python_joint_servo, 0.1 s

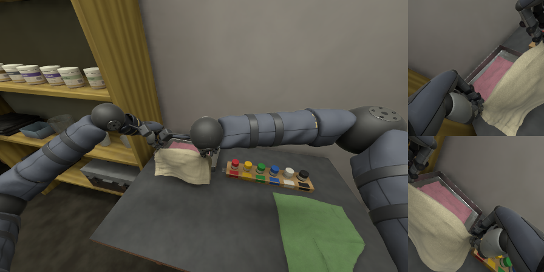R joints 105 15 -94 110 -121 89 -84, 506 35 184, 12 0 -99, 99 0 12, 0, tips 15 42 122, 22 51 126, 4 57 123, -13 48 122, -28 51 110. L joints 62 55 -43 116 65 -79 26, 544 218 184, 10 -4 -99, -91 39 -11, 0, tips 14 -37 123, 22 -47 124, 7 -46 125, -12 -47 121, -28 -49 109. Torso joints 606. Base. Camera 135 5 534, 81 6 -58, 8 -100 0
right.servo_j([1.824, 0.255, -1.638, 1.920, -2.104, 1.561, -1.459])
right.gripper.move(0.000)
right.move_thumb(0.015, 0.042, 0.122)
right.move_index(0.022, 0.051, 0.126)
right.move_middle(0.004, 0.057, 0.123)
right.move_ring(-0.013, 0.048, 0.122)
right.move_little(-0.028, 0.051, 0.110)
left.servo_j([1.079, 0.967, -0.755, 2.020, 1.129, -1.371, 0.461])
left.gripper.move(0.000)
left.move_thumb(0.014, -0.037, 0.123)
left.move_index(0.022, -0.047, 0.124)
left.move_middle(0.007, -0.046, 0.125)
left.move_ring(-0.012, -0.047, 0.121)
left.move_little(-0.028, -0.049, 0.109)
torso.move(0.606)
base.move(0.000, 0.000, 0.000)

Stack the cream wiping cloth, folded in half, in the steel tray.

right.servo_j([1.782, 0.195, -1.673, 1.770, -2.151, 1.486, -1.514])
right.move_thumb(0.019, 0.067, 0.110)
right.move_index(0.018, 0.030, 0.116)
right.move_middle(0.004, 0.054, 0.121)
right.move_ring(-0.013, 0.049, 0.122)
left.servo_j([1.059, 0.940, -0.768, 1.881, 1.116, -1.299, 0.349])
left.move_thumb(0.018, -0.065, 0.110)
left.move_index(0.019, -0.031, 0.116)
left.move_middle(0.005, -0.038, 0.121)
